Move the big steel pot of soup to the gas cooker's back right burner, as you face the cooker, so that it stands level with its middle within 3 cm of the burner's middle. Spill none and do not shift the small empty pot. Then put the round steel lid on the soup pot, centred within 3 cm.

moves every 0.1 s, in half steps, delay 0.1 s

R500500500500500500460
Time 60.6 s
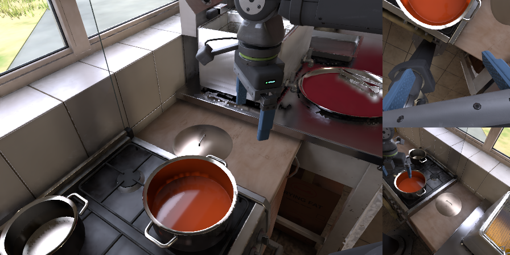C540 R524583352500600500481500598110

R499504503500502500460
R496512506498506501460
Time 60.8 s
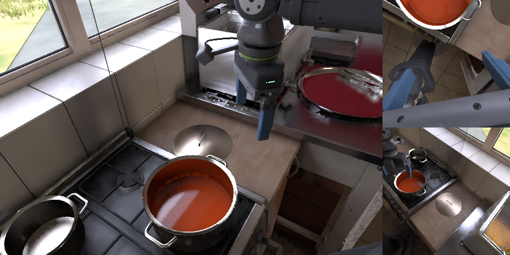C540 R524583352500600500482500598098

R492526515498514501460
R487542524496522500460
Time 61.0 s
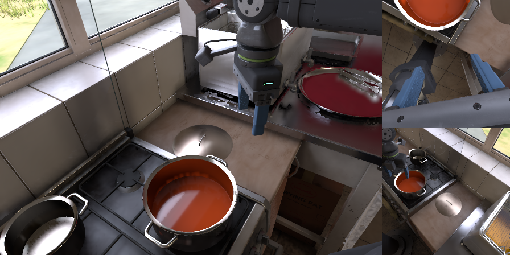C540 R524585354500600499486501599065

R484556532494528501460
R480566538494532501475
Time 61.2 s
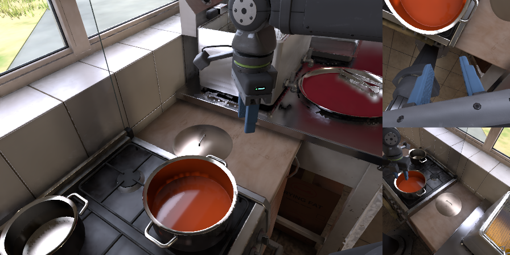C540 R522591357500600497496503600025

R479568541495534503500
R478568539493534503500
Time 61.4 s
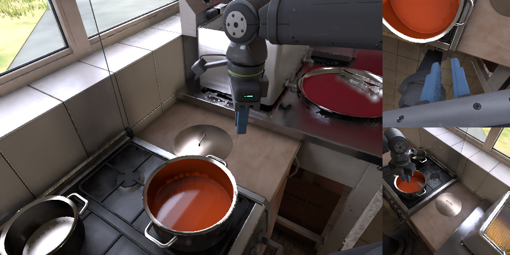C540 R520598361498600495509505599018

R481568540493536503500
R478570542494536501500
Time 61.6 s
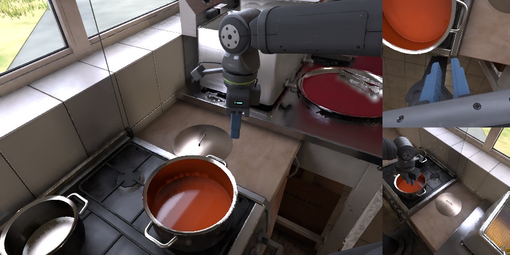C540 R518606365497600492521509597018

R479570541494536501500
R477570540495534503500
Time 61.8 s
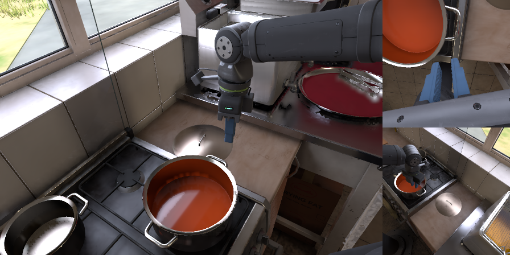C540 R515613370496599490534511593018

R480564538495532503500
R481560535495530503500
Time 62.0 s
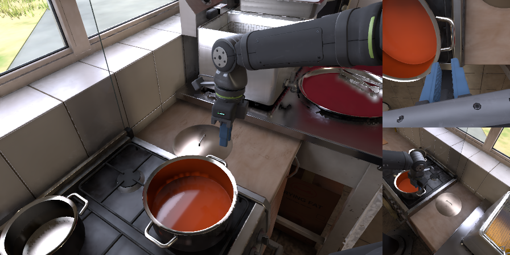C540 R513620374493599489545513589018

R486546527496524502500
R491530518498516501500
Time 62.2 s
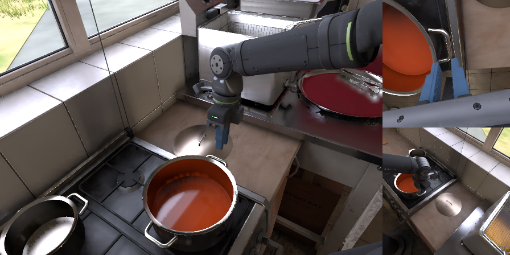C540 R511625377492599487553515584018

R495514509498508501500
hold
